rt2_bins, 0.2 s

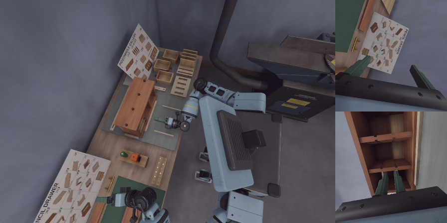R 555 -121 116, 100 0 -1, -1 -12 -99, 17. L 598 382 342, 84 28 -46, 43 15 89, 110. Base. Camera 338 213 1182, 13 -36 -92, -96 -28 -3

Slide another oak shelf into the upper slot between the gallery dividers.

0 115 93 129 103 127 128 215 128 128 128 128 128 128 0 128 128 128
